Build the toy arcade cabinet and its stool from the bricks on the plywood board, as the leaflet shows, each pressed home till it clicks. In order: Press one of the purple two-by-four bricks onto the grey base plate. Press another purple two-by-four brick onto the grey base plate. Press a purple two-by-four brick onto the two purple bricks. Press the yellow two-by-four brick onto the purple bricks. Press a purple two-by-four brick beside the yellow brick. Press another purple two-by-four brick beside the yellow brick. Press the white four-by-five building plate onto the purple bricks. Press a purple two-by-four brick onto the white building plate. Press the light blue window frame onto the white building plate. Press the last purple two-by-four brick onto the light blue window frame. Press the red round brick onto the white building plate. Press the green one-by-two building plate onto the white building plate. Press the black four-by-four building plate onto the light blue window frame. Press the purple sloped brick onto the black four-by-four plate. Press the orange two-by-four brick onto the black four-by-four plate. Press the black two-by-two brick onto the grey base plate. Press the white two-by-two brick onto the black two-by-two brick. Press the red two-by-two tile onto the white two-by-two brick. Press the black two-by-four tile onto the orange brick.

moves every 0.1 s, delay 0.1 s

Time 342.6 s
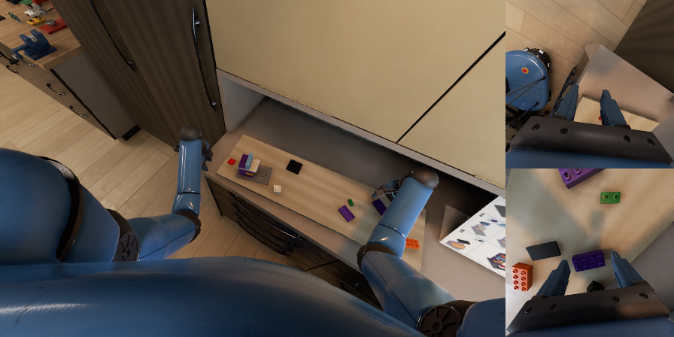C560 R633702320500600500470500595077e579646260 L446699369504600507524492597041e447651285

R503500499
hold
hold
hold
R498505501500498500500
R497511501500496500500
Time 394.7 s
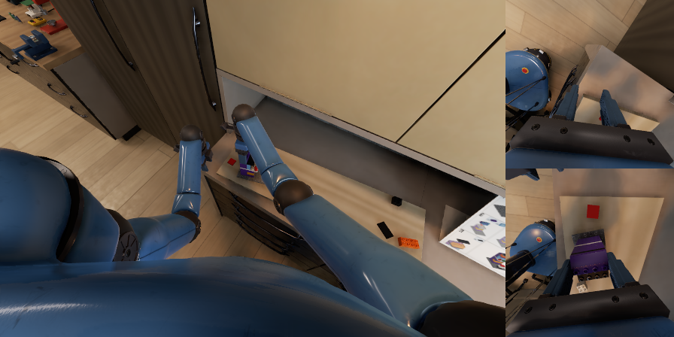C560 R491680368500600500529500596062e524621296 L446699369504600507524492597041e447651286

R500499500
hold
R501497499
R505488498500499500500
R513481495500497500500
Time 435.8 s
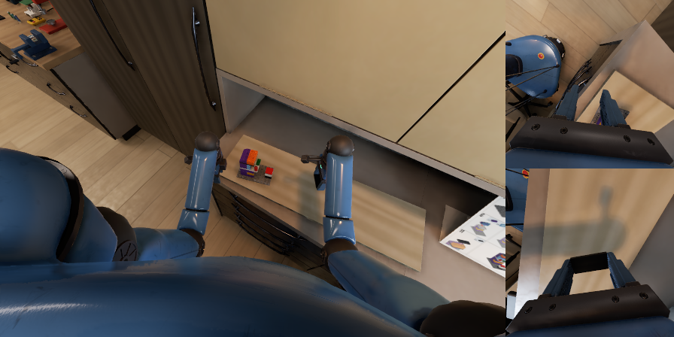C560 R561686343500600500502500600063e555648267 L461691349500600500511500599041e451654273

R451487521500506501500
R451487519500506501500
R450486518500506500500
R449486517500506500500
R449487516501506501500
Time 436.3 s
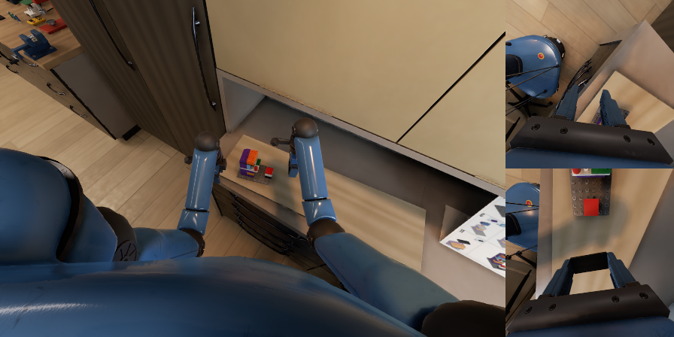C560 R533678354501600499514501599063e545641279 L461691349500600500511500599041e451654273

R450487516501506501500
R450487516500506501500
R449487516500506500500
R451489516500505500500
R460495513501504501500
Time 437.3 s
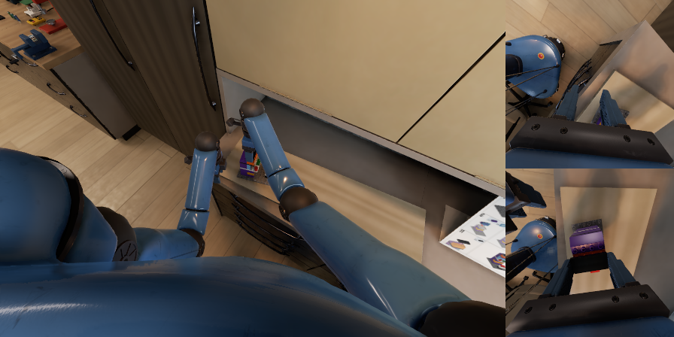C560 R497673366500600500528500596063e528626292 L461691349500600500511500599041e451654273

hold
R501503500
R501505500
R501505500
R501504500
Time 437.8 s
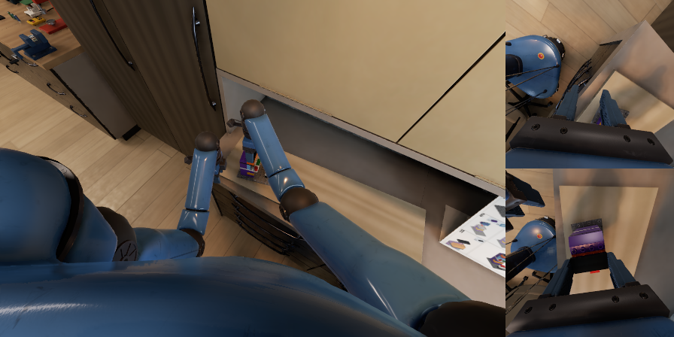C560 R498674366500600500528500596063e528626292 L461691349500600500511500599041e451654273

R500504499
R500505499
R500506499499500499500
R501509499
R502516498
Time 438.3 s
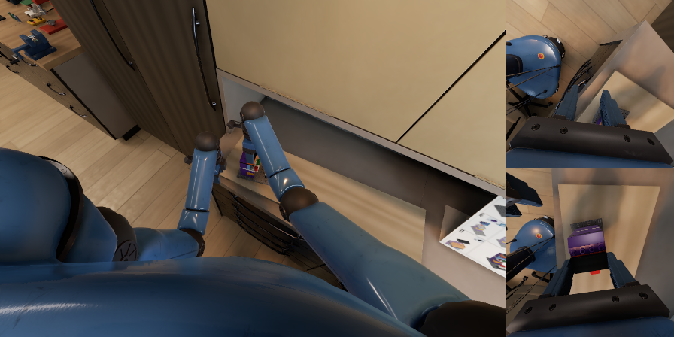C560 R498676366500600500528500596063e528626293 L461691349500600500511500599041e451654273

R503521497498500499500
R503519497
R503519497497500499500
hold
hold
hold
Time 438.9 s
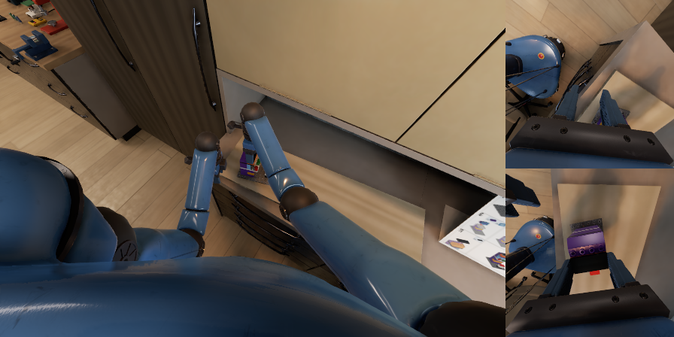C560 R498677367500600500528500596063e528626294 L461691349500600500511500599041e451654274

R502510498498500500500
R500501500499500500510
R500500500
R500499500 L500499500
R500500499500500500500
hold
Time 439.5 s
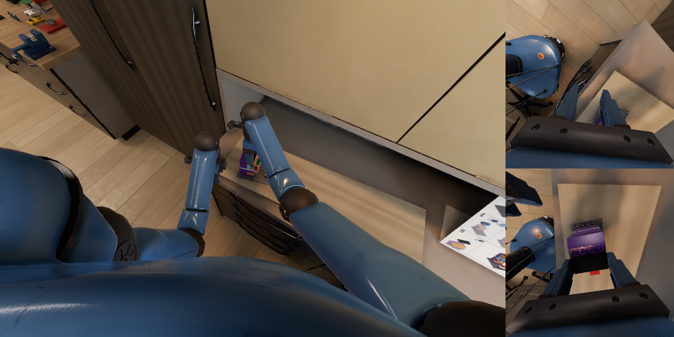C560 R498676366500600500528500596073e528626292 L461691349500600500511500599041e451654272

hold
R499497501
R497486503
R493472504
R487461508
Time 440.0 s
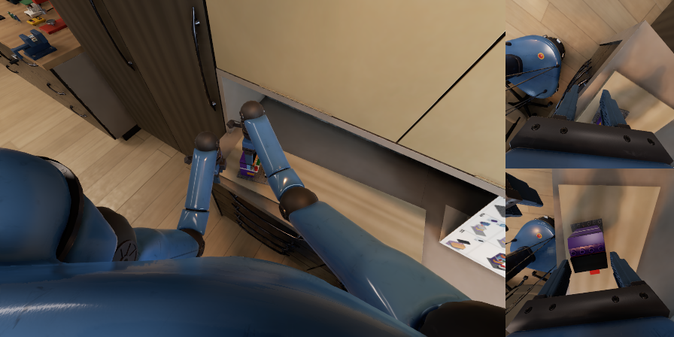C560 R497674366500600500528500596073e527625293 L461691349500600500511500599041e451654272

R482456511
R481454512
R482457512
R485465510
R489474507
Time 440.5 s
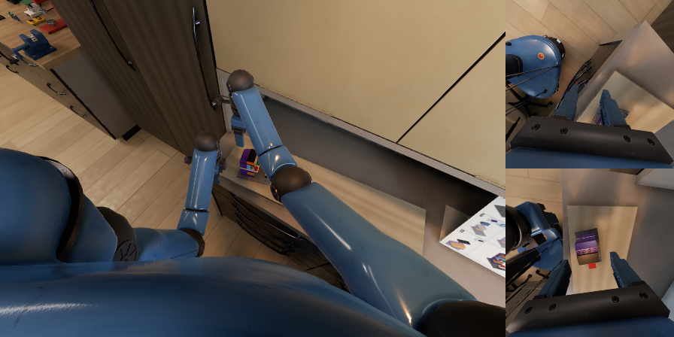C560 R488649372500600500528500596073e520608303 L461691349500600500511500599041e451654272

R494486503
R498495501
hold
hold
hold
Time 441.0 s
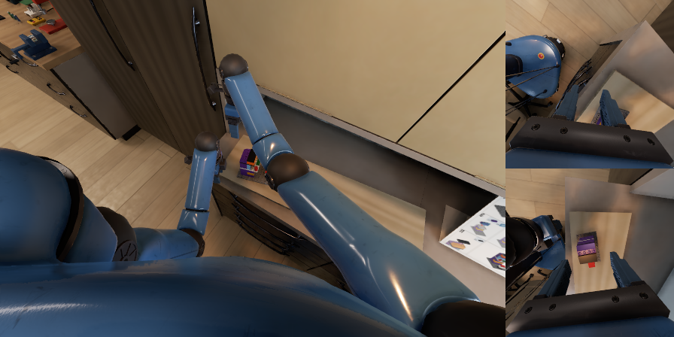C560 R485644374500600500528500596073e518605304 L461691349500600500511500599041e451654273

hold
hold
hold
hold
hold
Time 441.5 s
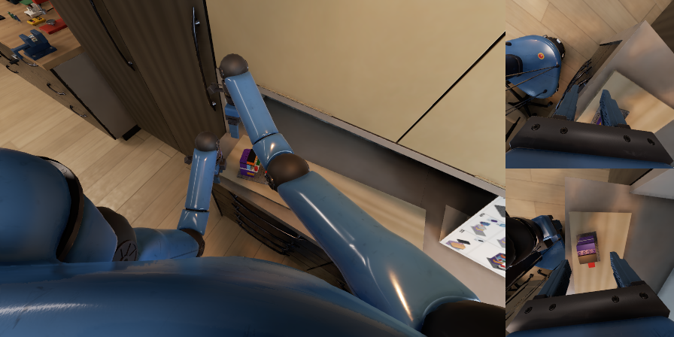C560 R485644374500600500528500596073e518605304 L461691349500600500511500599041e451654273

done
